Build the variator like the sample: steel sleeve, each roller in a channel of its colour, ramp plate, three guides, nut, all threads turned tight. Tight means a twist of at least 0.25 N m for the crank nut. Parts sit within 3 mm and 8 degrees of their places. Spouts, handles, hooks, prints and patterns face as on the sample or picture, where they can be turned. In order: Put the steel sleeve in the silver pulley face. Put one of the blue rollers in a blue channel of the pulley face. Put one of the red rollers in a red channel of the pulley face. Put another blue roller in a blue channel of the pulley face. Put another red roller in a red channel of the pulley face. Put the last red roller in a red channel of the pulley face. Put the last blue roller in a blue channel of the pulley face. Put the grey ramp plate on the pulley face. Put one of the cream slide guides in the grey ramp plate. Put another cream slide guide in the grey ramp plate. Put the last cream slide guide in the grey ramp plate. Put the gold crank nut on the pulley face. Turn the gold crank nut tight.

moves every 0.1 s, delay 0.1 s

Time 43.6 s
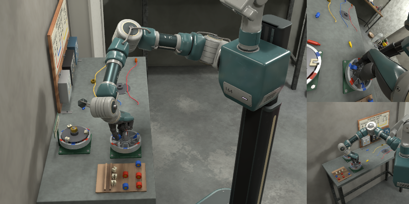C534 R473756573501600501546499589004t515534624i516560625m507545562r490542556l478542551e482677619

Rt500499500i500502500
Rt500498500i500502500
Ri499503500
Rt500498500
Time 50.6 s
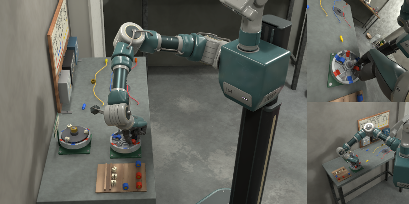C534 R486757566502600503545497589002t515535624i516560625m507545563r490543556l478542551e484677613

hold
hold
Rt501509498i501490497
R501499501t500503499i500497499
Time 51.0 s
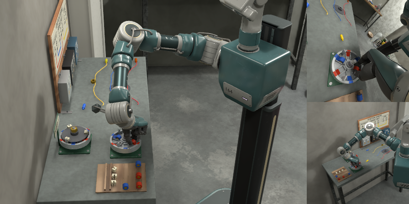C534 R486757566501600501545499589002t515535624i516560625m507545563r490543556l478542551e483676614

Rt500499500i500501500
Ri500501500
Rt500499500i500502500
Rt500499500
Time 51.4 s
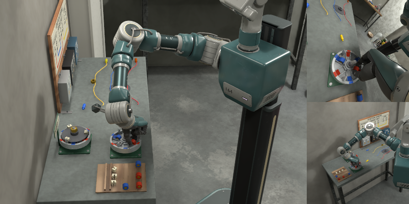C534 R486757566501600501545499589005t515533624i516561625m507545563r490543556l478542551e483676614

Rt500499500
hold
R501498500t500498500i500501500m500501503r500499502l500499503
R501493500t500498500m500498507r500498506
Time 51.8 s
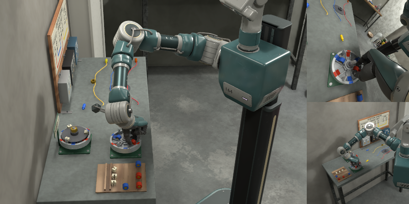C534 R486757566501600501545499589007t515532624i516562625m507545563r490543556l478542551e483676614

R502487498500499500500t500498500m500499504r500499504l501497504
R505484488500492500500i499501500m500499506r500499503l501499504
R508485476500484501500m500500505r500498503l500500503
R510495466500476501500m500500505r500498503l500500503
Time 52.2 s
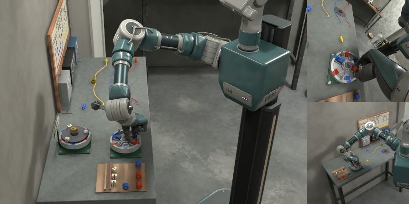C534 R486752565501600501541499591009t515530624i515564625m507544569r490541561l479539556e484674613

R511507462499471501500t500499500r500499503e516503460
R510512466499473500500m499500502l500500502
R508511473499479500500
R506508482499487500500r500501501
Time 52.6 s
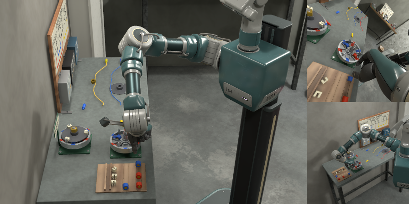C534 R490753549500600501504499600010t515529624i515564625m506544574r490539564l478539559e491675597

R505505488r500501501
R503502494500498501500
hold
R501499501500500500500
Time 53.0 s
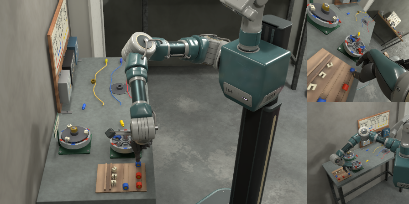C534 R491756543500600500491500600010t515529624i515564625m506543574r490540566l478540559e493677592

hold
R501500500
R502505500
R502510500500499500500
